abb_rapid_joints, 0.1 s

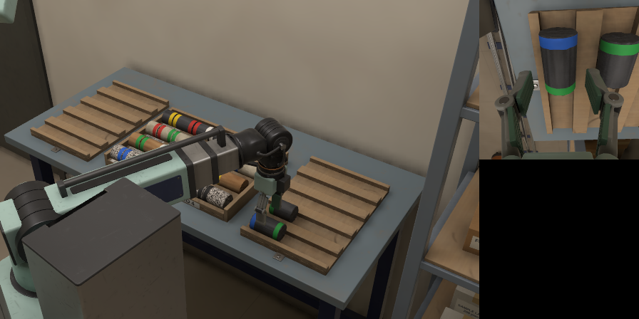R joints 110 93 39 39 0 -93 -117, -138 -503 60, 0 0 -100, 11 -99 0, 60. Torso joints 643. Base. Camera -827 426 1082, 52 -61 -60, -76 -65 1
MoveAbsJ [110.5,93.3,39.1,39.0,0.0,-93.3,-117.0], vmax, fine, tool0;
g_MoveTo 59.7;
Set_torso [642.9];
Set_base [0.0,0.0,0.0];

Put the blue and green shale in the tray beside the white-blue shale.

MoveAbsJ [110.5,90.6,38.6,38.6,0.0,-90.7,-117.0], vmax, fine, tool0;
Set_base [-0.1,0.0,0.0];
